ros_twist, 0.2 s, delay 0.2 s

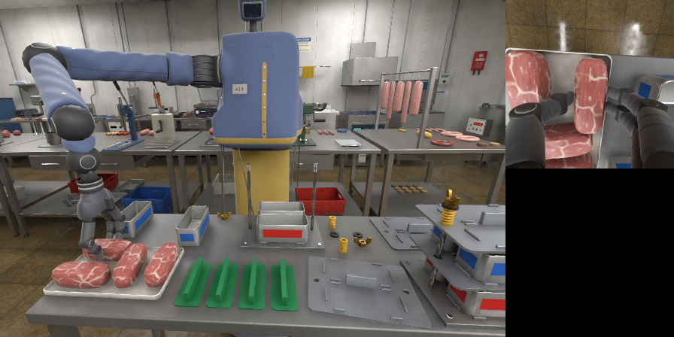R 689 -370 47, -2 -1 -100, -100 -7 2, 50, tips 0 -36 176, 15 36 178, -15 36 178. Base. Camera 1257 167 485, -94 -15 -31, -15 99 -2

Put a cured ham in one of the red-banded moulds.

twist: {linear: {x: -0.001, y: 0.024, z: 0.217}, angular: {x: 0.00, y: 0.00, z: 0.00}}
gripper: {position: 0.035}
thumb: {thumb_x: 0.000, thumb_y: 0.000, thumb_z: 0.000}
index: {index_x: 0.000, index_y: 0.000, index_z: 0.000}
middle: {middle_x: 0.000, middle_y: 0.000, middle_z: 0.000}
cmd_vel: {linear: {x: 0.000, y: 0.000}, angular: {z: 0.00}}
